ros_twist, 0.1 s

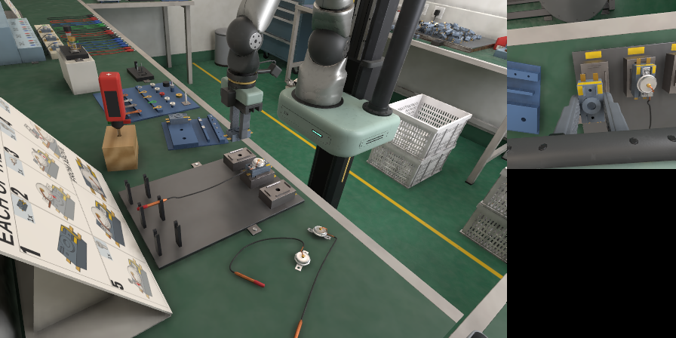R 378 63 106, 0 0 -100, 1 100 0, 30. Base. Camera 772 632 503, -50 -63 -60, -82 57 8

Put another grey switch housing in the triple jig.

twist: {linear: {x: -0.005, y: 0.015, z: -0.085}, angular: {x: 0.00, y: 0.00, z: 0.00}}
gripper: {position: 0.020}
cmd_vel: {linear: {x: 0.000, y: 0.000}, angular: {z: 0.00}}
